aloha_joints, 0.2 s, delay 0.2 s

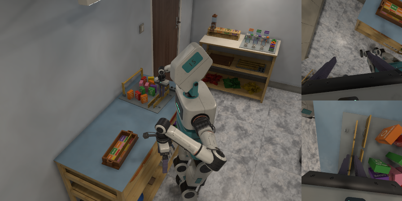R joints 77 126 -101 111 -90 68 -64, 151 -596 76, 0 0 -100, 75 -66 0, 20. L joints 156 75 -123 108 -64 115 -146, 330 400 376, 0 0 -100, 0 -100 0, 128. Torso joints 390. Base. Camera 498 1281 1481, -10 -79 -61, -99 15 -2
[2.729, 1.308, -2.141, 1.890, -1.122, 2.011, -2.541, 1.00, 1.348, 2.197, -1.754, 1.941, -1.578, 1.183, -1.122, 0.15, 0.390, 0.000, 0.000, 0.000]

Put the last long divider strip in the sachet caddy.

[2.730, 1.307, -2.141, 1.888, -1.121, 2.012, -2.541, 1.00, 1.363, 2.158, -1.854, 1.914, -1.616, 1.101, -1.105, 0.13, 0.390, 0.000, 0.000, 0.000]
